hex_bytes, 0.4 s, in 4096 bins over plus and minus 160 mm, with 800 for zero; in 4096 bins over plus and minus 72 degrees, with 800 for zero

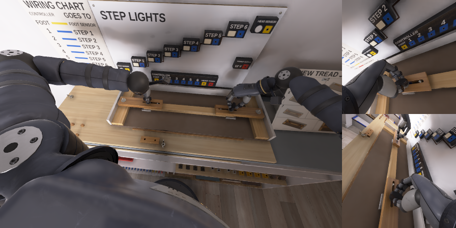R 306 488 380, 1 100 -1, -90 1 44, 13, tips 15 31 124, 24 60 125, 7 59 126, -10 40 63, -21 39 57. L -121 486 427, 0 100 0, 24 0 -97, 13, tips 16 -31 124, 24 -58 126, 6 -60 125, -10 -41 61, -21 -40 55. Base. Head 26 56. Camera 1469, 0 83 56, 100 0 0

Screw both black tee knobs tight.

8047FD804800808B91FFF7F980D7FB8008008007FD7F27FB8027FE7CA80680E7E37FE8097FC8087FAB8FFFF8008008008008008008008008008017FB7DB7FC7F17E5800800800800800
